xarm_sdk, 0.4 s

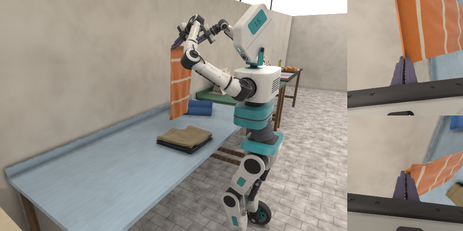R 574 -114 1407, 75 39 -53, -57 -1 -82, 3. L 572 115 1406, 80 -18 -57, -58 0 -82, 3. Base. Camera -352 1382 1486, 56 -76 -34, -81 -59 -1
right.set_servo_cartesian([573.7, -113.6, 1406.8, -122.8, 12.6, -70.6])
right.set_gripper_position(19)
left.set_servo_cartesian([571.6, 114.5, 1406.0, -124.9, -5.7, -98.4])
left.set_gripper_position(19)
base.move(0.0, 0.0, 0.0)

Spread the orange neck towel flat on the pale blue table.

right.set_servo_cartesian([573.8, -112.8, 1414.7, -120.3, 11.6, -71.0])
right.set_gripper_position(1)
left.set_servo_cartesian([571.5, 113.9, 1413.8, -122.1, -5.3, -98.2])
left.set_gripper_position(2)
